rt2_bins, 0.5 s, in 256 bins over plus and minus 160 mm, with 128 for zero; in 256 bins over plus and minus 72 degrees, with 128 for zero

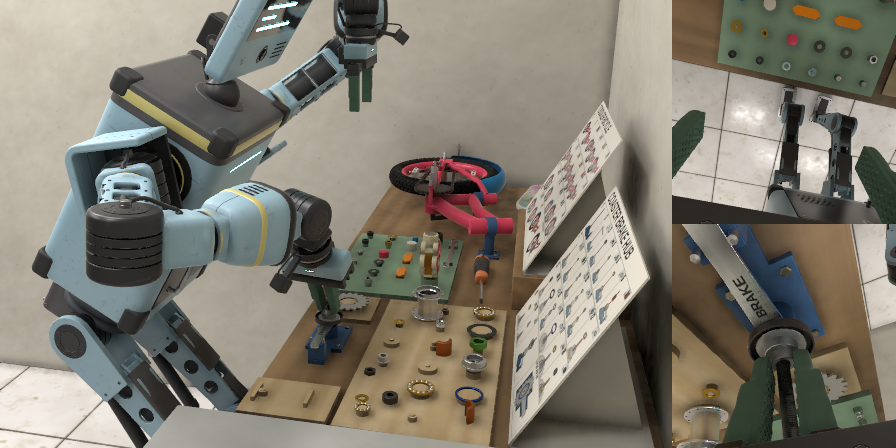R 390 -199 71, 8 42 -90, -98 18 0, 16. L 354 213 354, 0 0 -100, 0 -100 0, 110. Base. Camera 715 -1389 627, -24 92 -32, 97 25 -1

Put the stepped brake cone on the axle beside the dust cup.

0 128 128 129 128 128 128 193 128 128 128 128 128 128 0 128 128 128
